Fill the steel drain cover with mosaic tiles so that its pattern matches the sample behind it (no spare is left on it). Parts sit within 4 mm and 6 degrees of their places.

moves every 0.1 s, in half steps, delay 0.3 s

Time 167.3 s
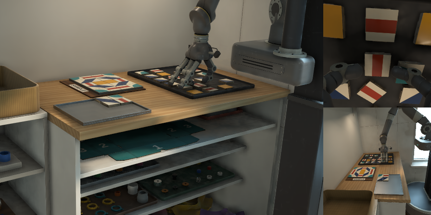C518 R545619719501600501423501436049t500463658i530625657m500535661r470625657e577464684

R509506507
R511506507
hold
Rm500501501
hold
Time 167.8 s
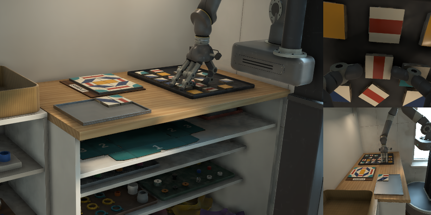C518 R546621720501600501423501436048t500463658i530625657m500534660r470625657e579465685

hold
Rt500505500m500495500
hold
Rm500495500
Rt500499500m500498499
Rt500501499i500498502m500495497r500496503
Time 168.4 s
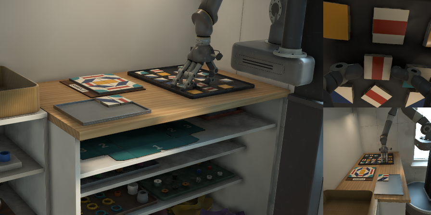C518 R547621721501600501423501436045t500465658i530625657m500533660r470625657e579465685

Ri500496504r500493506
Rt500504498i500495504m500493498r500493506
Ri500495504m500494499r500494505
Rt500504499i500496503r500493505
Ri500495504
Ri500495504
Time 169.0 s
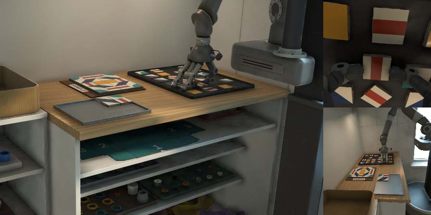C518 R547621721501600501423502436042t500465658i530620661m500530659r470619662e579465685

hold
hold
R502500502
R502498502
R500498500
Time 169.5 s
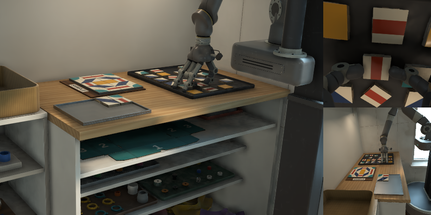C518 R547621721500600501423501436042t500465658i530616664m500530660r470615664e579465685

R500496500m500494498r500496503
R500494500t500505498i500497502m500493498r500495504
R500490500t500506498i500497502m500492498r500494504
R500484500t500507498i500496503m500491498r500494504
R500478500t500507497i500495503m500490497r500495503
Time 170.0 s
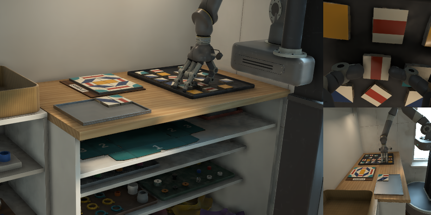C518 R547620721501600501423501436041t500465658i530614666m500530660r470612667e579464685

R500478500t500508497i500495503m500489496r500495503
R496476496500502500500i500495503m500488496r500495503e500484482
R489474491500506500500i500494504r500495503
R478474483500510500500i500493504r500495502
R463474473498516500500
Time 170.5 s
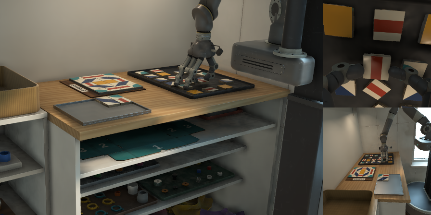C518 R547615721501600501423501436041t500465658i530607670m500530660r470604672e581461681

R446476459498524500500r500496501
R430480447500532500500i500497501r500496502
R422484440500536502500
R418486440500536502500i500497501
R420490440498536502500i500496501
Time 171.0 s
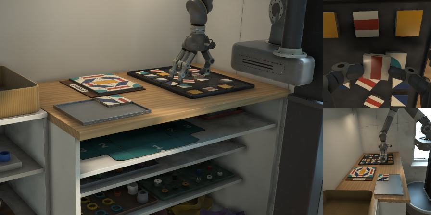C518 R537608713501600501414501449041t500465659i530600674m500530660r470597675e574457673

R419496438498536502500
R421498438500536502500
R421500438500536502500
R421500438500536502500
R421502438500536502500
